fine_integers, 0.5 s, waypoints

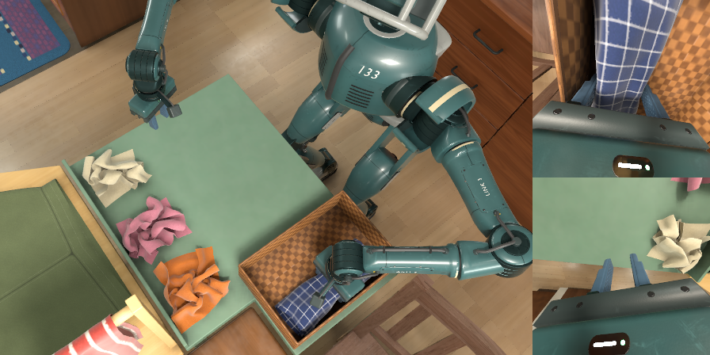R 508 -217 121, 0 0 -100, 94 33 0, 31. L 406 339 31, 0 0 -100, 1 -100 0, 71. Base. Camera 734 437 1212, -28 -31 -91, -79 61 4
50802,-21697,12079,18111,25645,-10,3117,40595,33889,3061,31410,158,-76,7065,0,0,0

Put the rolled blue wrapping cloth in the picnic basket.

50794,-21702,12084,18112,25645,-8,3117,40615,33896,2460,31411,160,-71,6537,-2,-2,0
